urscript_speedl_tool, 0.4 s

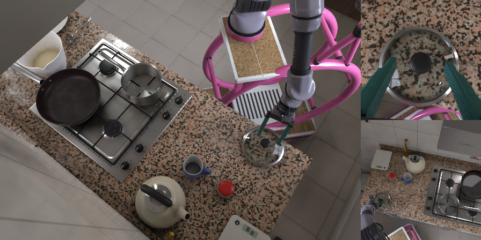R 335 1052 365, -22 86 -45, -90 0 44, 72. Camera 1148, -2 92 39, 100 2 0

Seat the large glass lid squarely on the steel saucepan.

speedl(in_tool([-0.019, 0.001, 0.058, 0.00, 0.00, 0.00]), a=5)
rq_move(43)
